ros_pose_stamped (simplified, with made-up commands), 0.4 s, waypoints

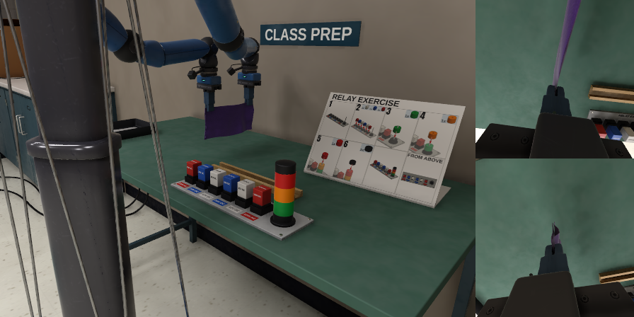R 694 -307 191, 0 0 -100, -69 -72 0, 3. L 544 -166 191, 0 0 -100, -69 -73 0, 2. Base. Camera -800 -412 436, 94 10 -31, 10 -99 1
right_pose: {position: {x: 0.6941, y: -0.3068, z: 0.1910}, orientation: {x: -0.929, y: 0.371, z: 0.001, w: 0.001}}
right_gripper: {position: 0.0026}
left_pose: {position: {x: 0.5442, y: -0.1656, z: 0.1908}, orientation: {x: 0.929, y: -0.371, z: 0.002, w: 0.001}}
left_gripper: {position: 0.0024}
base: {forward: 0.0000, left: 0.0000, turn_left: 0.000}

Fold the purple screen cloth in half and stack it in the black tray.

right_pose: {position: {x: 0.6908, y: -0.2879, z: 0.1909}, orientation: {x: -0.929, y: 0.369, z: -0.002, w: 0.007}}
right_gripper: {position: 0.0039}
left_pose: {position: {x: 0.5408, y: -0.1470, z: 0.1915}, orientation: {x: 0.929, y: -0.369, z: 0.004, w: -0.007}}
base: {forward: 0.0001, left: 0.0002, turn_left: 0.000}
